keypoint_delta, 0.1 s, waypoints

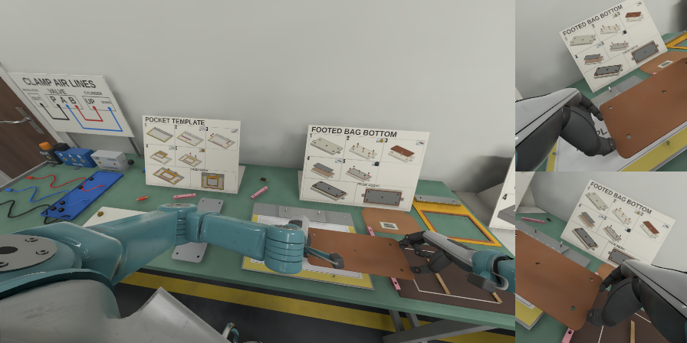R 403 476 200, -30 95 7, 15 -2 99, 25, tips 15 19 125, 15 74 125, 6 43 75. L 136 477 240, 30 95 -3, -15 2 -99, 25, tips 15 -19 125, 15 -74 125, 6 -44 74. Base. Head 28 41. Camera 554, 0 65 76, 100 0 0

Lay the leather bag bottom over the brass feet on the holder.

R497501501500499505499499496t506500499i501499500m500500500 L502499500503500504501501495t505499499i500501500m500500499 B498507500 E496500
